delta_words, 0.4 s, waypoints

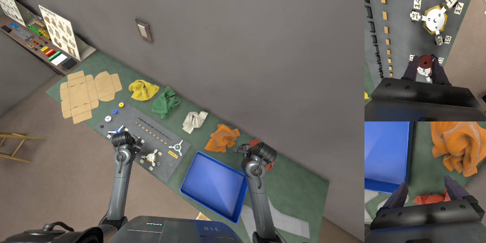R 339 725 62, 0 100 0, 7 0 100, 94. L -281 774 128, 1 100 0, -55 1 -83, 36. Base. Camera 869, 0 93 36, 100 0 0

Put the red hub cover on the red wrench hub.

R right 0 L left 53 down 11 away 27 tipaway 0 close 10 B500500500
